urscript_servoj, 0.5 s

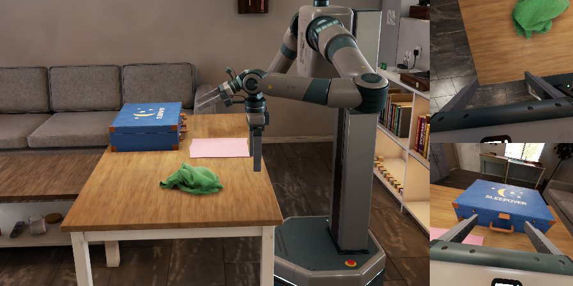R joints 16 43 -50 137 -15 -77 62, 564 -209 162, 90 3 -44, 4 -100 1, 128. L joints -24 72 22 120 74 -96 22, 373 554 155, 0 0 -100, 0 -100 0, 128. Torso joints 738. Base. Camera 515 2003 701, -1 -95 -32, -100 2 -2
servoj([0.2874, 0.7481, -0.8746, 2.3895, -0.2625, -1.3404, 1.0853]) # right
rq_move(0) # right
servoj([-0.4179, 1.2586, 0.3844, 2.0940, 1.2988, -1.6680, 0.3874]) # left
rq_move(0) # left
set_torso([0.738])
set_base([0.000, 0.000, 0.0000])

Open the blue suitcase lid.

servoj([0.2731, 0.7514, -0.8617, 2.3957, -0.2456, -1.3704, 1.1028]) # right
set_base([0.000, 0.000, 0.0001])
